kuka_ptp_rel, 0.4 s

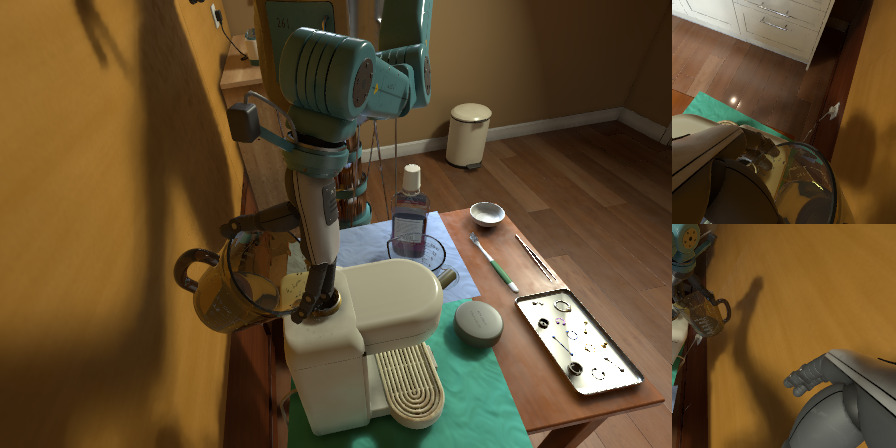R joints 148 4 -101 108 -76 75 -79, 343 56 569, 0 0 -100, 100 0 0, 96, tips 15 -12 123, 21 106 124, 4 106 125. L joints 55 20 3 62 21 -96 97, 637 357 338, 43 -65 -63, -2 -70 71, 96, tips 13 11 122, 22 -115 119, 3 -111 123. Torso joints 424. Camera 790 607 632, -58 -49 -65, -58 81 -9

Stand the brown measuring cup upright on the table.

L: PTP_REL {A1 4.99, A2 3.68, A3 -4.90, A4 -1.53, A5 -0.08, A6 -4.38, A7 -10.84}
L: GRIP(94.8)
